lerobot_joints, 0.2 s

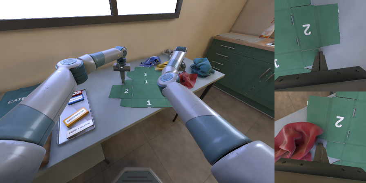R joints 79 -15 63 50 112 100 149, 791 -312 12, 0 -4 -100, 0 100 -4, 0. L joints 90 11 -94 48 -89 88 -143, 791 124 15, 0 3 -100, 0 100 3, 0. Torso joints 577. Base. Head 0 43. Camera 138 -1 508, 73 0 -68, 0 -100 0
{"right_j1.pos": 78.5, "right_j2.pos": -14.9, "right_j3.pos": 62.7, "right_j4.pos": 50.3, "right_j5.pos": 112.3, "right_j6.pos": 99.6, "right_j7.pos": 149.3, "right_grip.pos": 0, "left_j1.pos": 90.1, "left_j2.pos": 11.1, "left_j3.pos": -93.8, "left_j4.pos": 47.7, "left_j5.pos": -89.2, "left_j6.pos": 88.2, "left_j7.pos": -143.3, "left_grip.pos": 0, "t1.pos": 577.2, "forward.pos": 0.0, "left.pos": 0.0, "turn_left.pos": 0.0, "pan.pos": 0.0, "tilt.pos": 42.9}

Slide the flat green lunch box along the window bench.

{"right_j1.pos": 78.5, "right_j2.pos": -16.1, "right_j3.pos": 62.5, "right_j4.pos": 49.8, "right_j5.pos": 112.4, "right_j6.pos": 99.4, "right_j7.pos": 150.8, "right_grip.pos": 4, "left_j1.pos": 90.5, "left_j2.pos": 13.0, "left_j3.pos": -93.8, "left_j4.pos": 48.7, "left_j5.pos": -89.2, "left_j6.pos": 88.6, "left_j7.pos": -144.3, "left_grip.pos": 4, "t1.pos": 576.8, "forward.pos": 0.0, "left.pos": 0.2, "turn_left.pos": 0.0, "pan.pos": 0.0, "tilt.pos": 42.9}
